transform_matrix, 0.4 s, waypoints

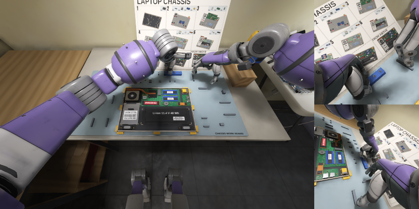R 531 -210 70, 0 0 -100, 71 70 0, 75, tips 15 1 124, 23 91 126, 6 91 126, -10 40 66. L 615 -74 31, -1 -9 -100, -98 18 0, 4, tips 18 -34 106, 18 -60 108, 7 -44 75, -10 -40 66. Base. Head 0 60. Camera 182 0 422, 50 0 -87, 0 -100 0
right matrix: -0.704 0.710 -0.001 0.531 0.710 0.704 0.001 -0.210 0.001 0.000 -1.000 0.070; gripper: 0.075; thumb: 0.015 0.001 0.124; index: 0.023 0.091 0.126; middle: 0.006 0.091 0.126; ring: -0.010 0.040 0.066
left matrix: -0.180 -0.984 -0.012 0.615 -0.980 0.181 -0.085 -0.074 0.086 -0.004 -0.996 0.031; gripper: 0.004; thumb: 0.018 -0.034 0.106; index: 0.018 -0.060 0.108; middle: 0.007 -0.044 0.075; ring: -0.010 -0.040 0.066
base: 0.000 0.000 0.000
head: -0.001 1.048

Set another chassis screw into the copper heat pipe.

right index: 0.023 0.092 0.126; middle: 0.006 0.092 0.126; ring: -0.010 0.040 0.065
left matrix: -0.180 -0.984 -0.018 0.613 -0.980 0.181 -0.086 -0.073 0.088 0.002 -0.996 0.013; index: 0.018 -0.061 0.108
head: -0.002 1.047
